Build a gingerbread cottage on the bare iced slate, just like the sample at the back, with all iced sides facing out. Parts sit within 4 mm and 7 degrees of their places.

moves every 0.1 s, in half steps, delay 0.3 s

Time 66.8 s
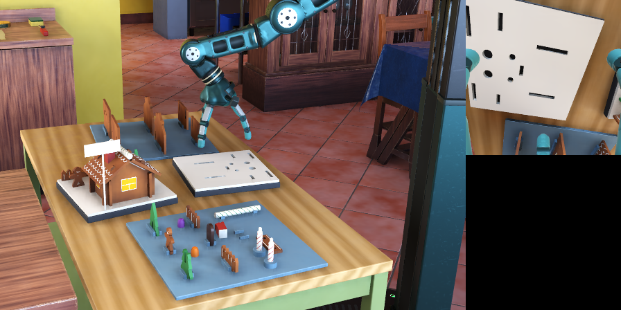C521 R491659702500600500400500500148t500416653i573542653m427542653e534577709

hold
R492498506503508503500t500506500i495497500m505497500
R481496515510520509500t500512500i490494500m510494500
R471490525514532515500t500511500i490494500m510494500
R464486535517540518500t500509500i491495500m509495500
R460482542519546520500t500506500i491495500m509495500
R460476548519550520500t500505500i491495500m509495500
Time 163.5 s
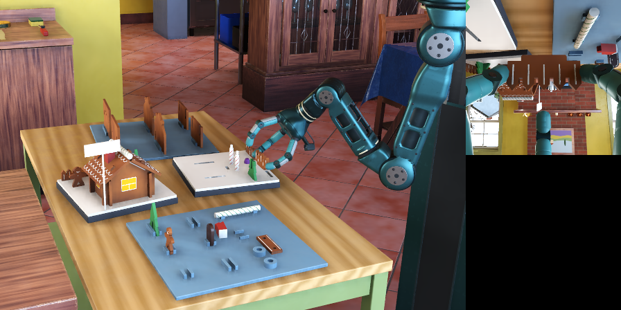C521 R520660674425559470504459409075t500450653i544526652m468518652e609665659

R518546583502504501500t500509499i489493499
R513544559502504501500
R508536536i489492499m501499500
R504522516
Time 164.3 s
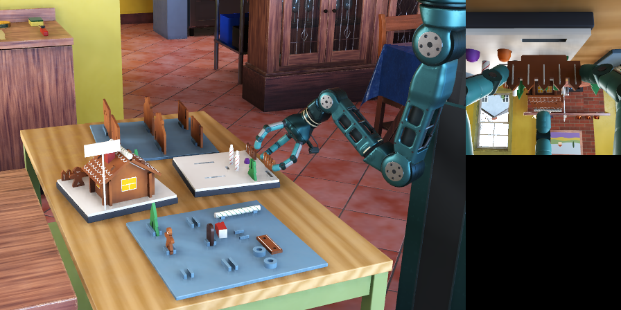C521 R526674703424559473501459409075t500450653i544526653m468518652e613666664

hold
R500502500
R506508502493500510500
R511512505483500520500
R513514506480502523500i489493499
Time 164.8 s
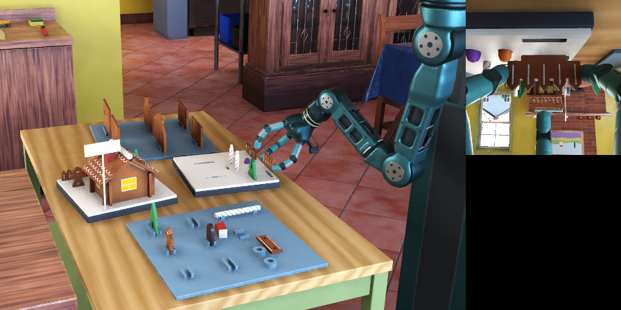C521 R526674703423559474500459409076t500450653i544526653m468518652e613666664

R510514503483502522500
R504510501490502514500
R500506500
R502504501i489492498
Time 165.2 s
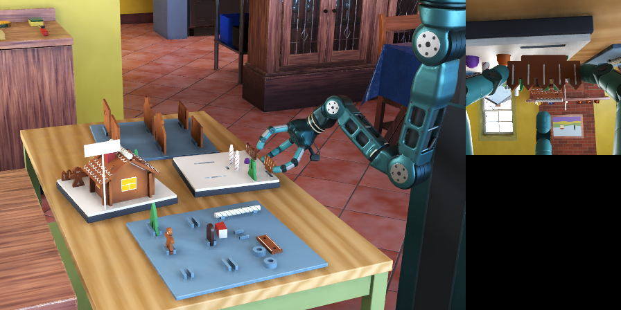C521 R527676704417546469505451413076t500450653i544526653m468519652e617666662

R504504501i489492498
R505502504i489492498
R505502504t500509499i490493499
R501502504502500499500i490493499
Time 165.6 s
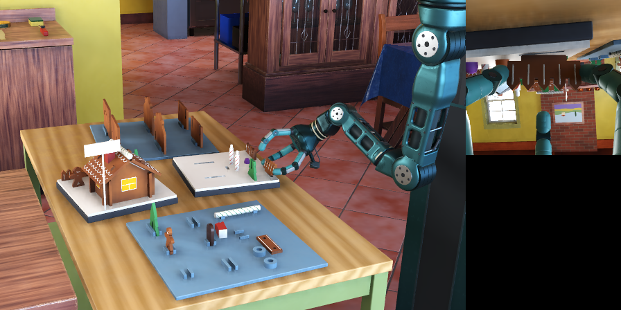C521 R528677704414540468508447415076t500450653i544526653m468519652e619667660

R496502505504500493500i490493499
R492500500510498486500i490493499
R489502495517498480500i489492498
R487504494518500476500t500508499i489492498
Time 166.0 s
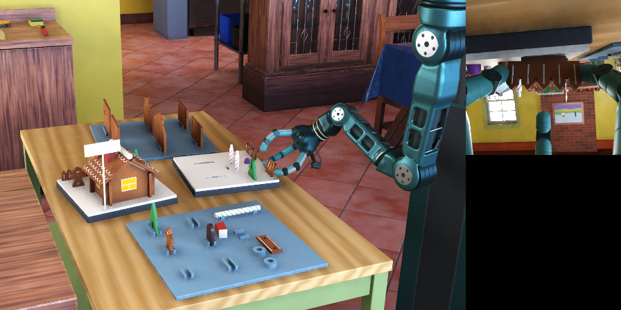C521 R529678705414540468507448415076t500450653i544526652m468519652e619667660

R487504494518500476500i490492498
R491504495510500486500t500507499i490492499
R495504496i490493499m499501500
R499504498i490493499
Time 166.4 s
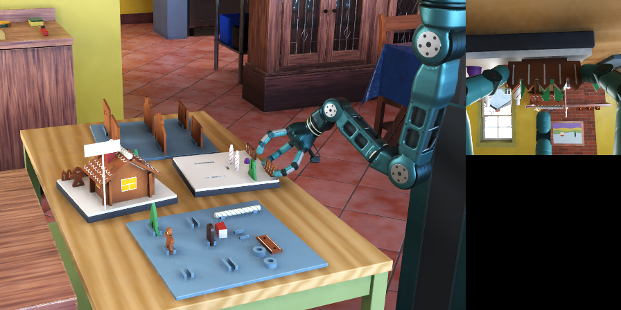C521 R527679704421555472501456410076t500451652i545526652m468519652e616666662

Ri490493499
Rt500508499i489492499m501500499
Rt500509499i488492498m502499499
Rt500507499i491494499
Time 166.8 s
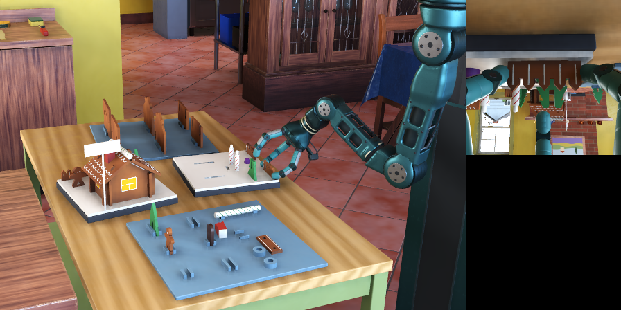C521 R526680703425561475499460408076t500450652i545526652m467519652e614666663

Rt500502500i497498500m500500501
Rt500499500i501500500m498501501
Rt500499500i501501500m497502501
Rt500498500i502501500m497502500
Rt500498500i502501500m497502500
Rt500494500i505503500m493504500
Rt500489500i509505500m484509501
Rt500492500i507504500m484509501
Rt500492500i503502500
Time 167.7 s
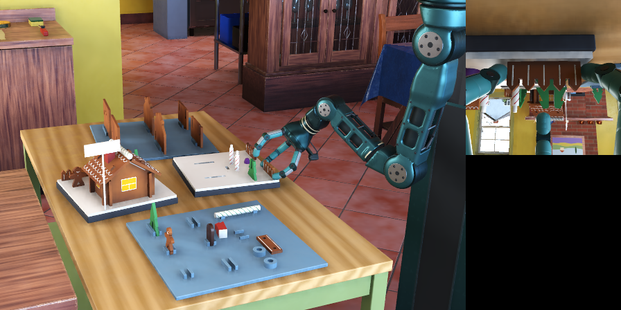C521 R526680703425561474499460408081t500448652i547527652m465520652e614666663

R500502500501500498500t500494500i499500500
Rt500493500
hold
Rt500493499
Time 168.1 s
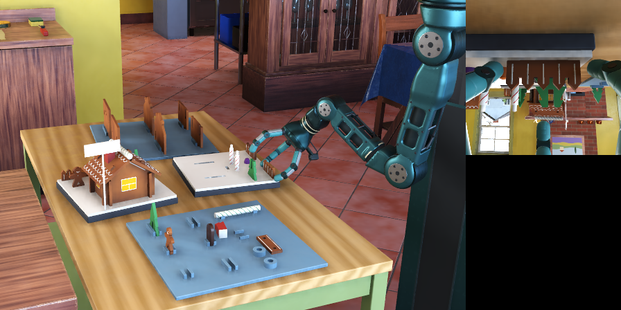C521 R526680703425561475499460408103t500442653i554531652m450529653e614666663

Rt500493499
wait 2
R519490508t500505500i495497500m504498500
R531476516499498498500t500511500i490494500m509495500
R513458519504486489500t500514500i489494500m510494500
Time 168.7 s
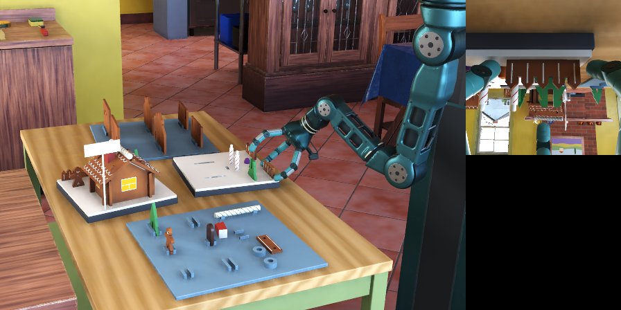C521 R526680703425561475499461408105t500439652i553531652m448530653e614666663

R487446515509472478500t500509500i489494500m510494500
R460444488513464473500t500505500i490494500m510494500
R439450454515462471500t500507500i490494500m510494500
R431460431514466475500t500511500i490494500m511494500
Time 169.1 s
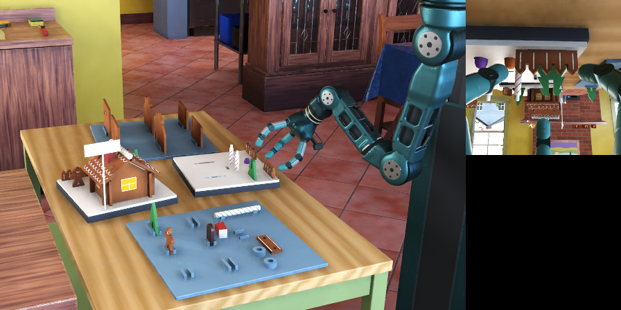C521 R529673705431566471503463407085t500449652i544525652m456525653e612665666

R433468419512470481500t500512500i490494500m511494500
R437476412514474483500t500512500i490494500m511494500
R441480413513476485500t500512500i490494500m511494500
R442486411512478487500t500512500i491495500m505497500
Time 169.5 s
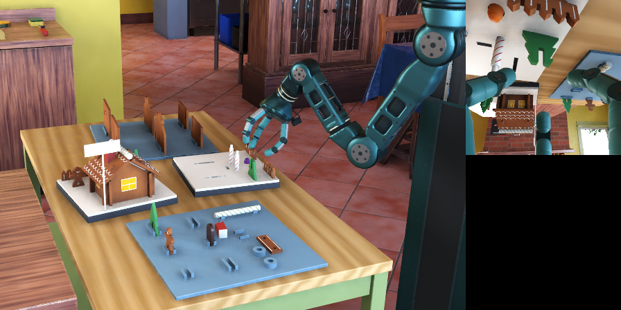C521 R517664695454581463521470407060t500459652i532519652m468518653e591658675

R445488408512478487500t500511500i495497500m505497499
R448492404512478489500t500505500i496498500
R450494403512478489500t500501499i498499499
R453498402514478490500t500503499i493496498m507496498
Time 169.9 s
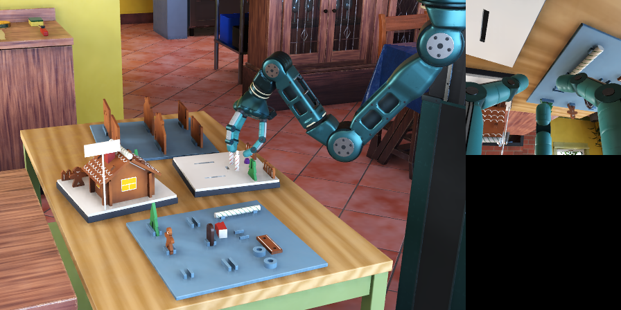C521 R504660675471589465535476409034t500473652i521512653m478513653e575651669

R455500402513480491500t500502500i499500500m501499500
R460504400513480491500t500503500i497498499m503498499
R462506398516478490500t500500501i502501501m498501501
R469512398516476490500i502501501
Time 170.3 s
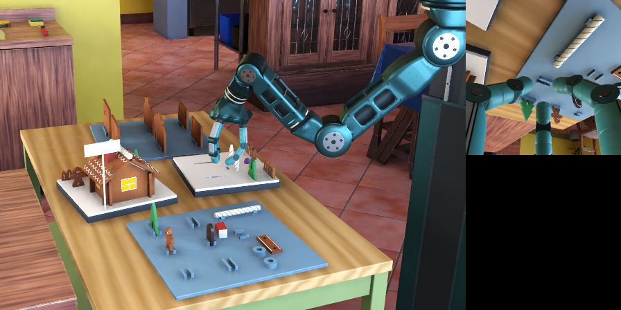C521 R493659654485594470548481414024t500478652i517510652m483510652e564643657

R474516396517476493500
R482522396519474493500
R492528397519472493500
R506538406519472493500
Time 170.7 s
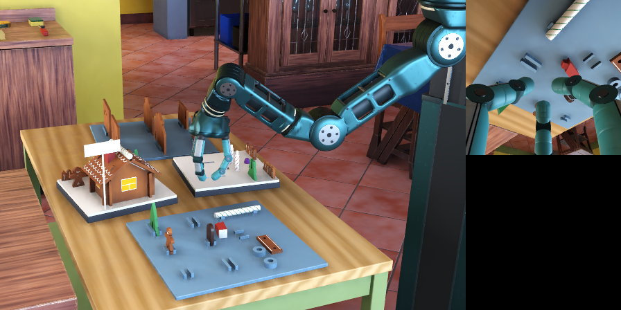C521 R486662632497598480561486422025t500479653i518510652m482510652e557633643

R515542417521472494500
R521538439516478496500
R520528462511484499500
R514516483506492500500
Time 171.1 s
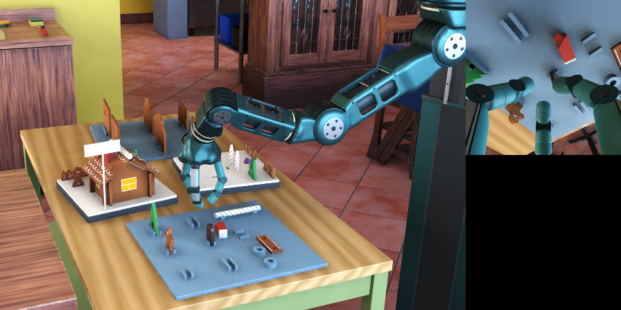C521 R485669611506600495576493435026t500479653i518511653m482510652e555625628

hold
R499502502
hold
R500502500
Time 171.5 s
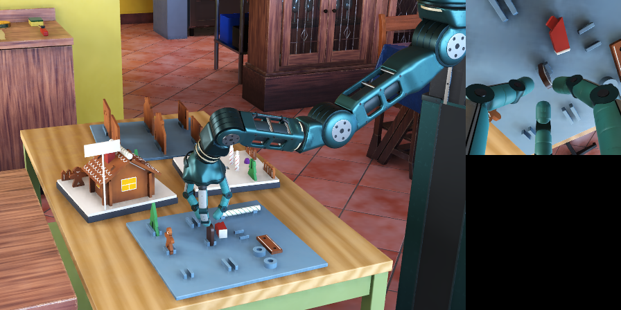C521 R489674603507600504582496443026t500479653i518511653m482510652e557623621

R500518500
R500534500
R500538500
R500532500
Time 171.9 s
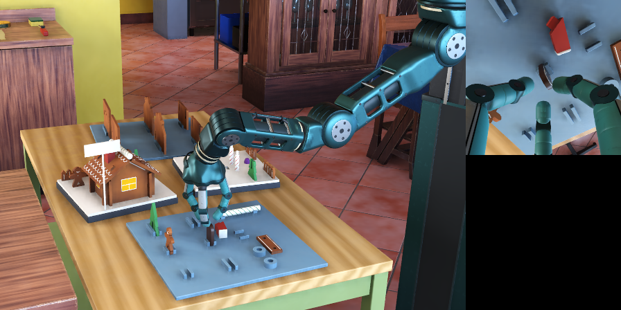C521 R488675603507600504582496442026t500479653i518511653m482510652e557623621

R500520500
hold
hold
hold
